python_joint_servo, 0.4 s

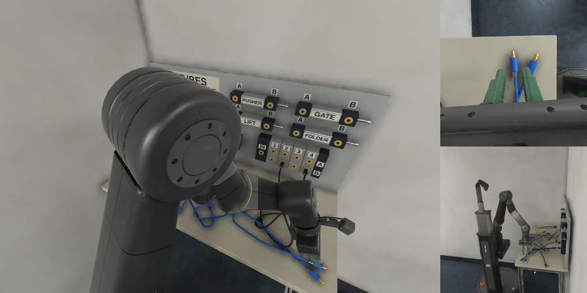R joints 113 36 98 -36 40 90, -261 -411 859, -42 -2 -91, -7 100 1, 24. Torso joints 361. Base. Head -63 37. Camera -132 -79 1417, 36 -71 -60, -89 -45 0
arm.servo_j([1.968, 0.621, 1.715, -0.623, 0.704, 1.565])
arm.gripper.move(0.024)
torso.move(0.361)
base.move(0.000, 0.000, 0.000)
head.move(-1.101, 0.647)

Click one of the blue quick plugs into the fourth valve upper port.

arm.servo_j([2.012, 0.700, 1.704, -0.676, 0.631, 1.591])
arm.gripper.move(0.023)
head.move(-1.098, 0.648)
